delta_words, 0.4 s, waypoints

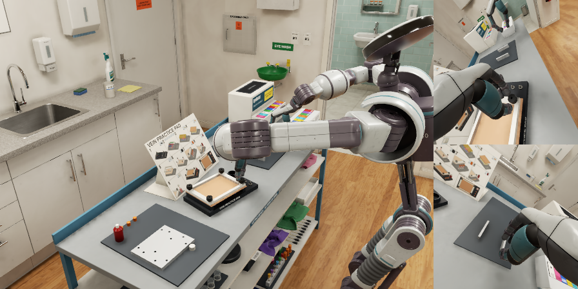R 314 860 1888, 0 100 -1, -83 0 56, 24, tips 21 35 153, 30 80 155, 6 80 154. L 78 911 1533, -2 100 1, -23 1 -97, 23, tips 22 -37 153, 34 -80 154, 9 -81 154. Base. Camera 1023, -1 44 90, 100 3 0

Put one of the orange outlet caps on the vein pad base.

R up 1 near 1 cw 1 open 1t500499500i500500500m500499500 L left 87 up 15 near 37 tipaway 1 ccw 7 close 4t500497499i500502500m500502500 B500500500
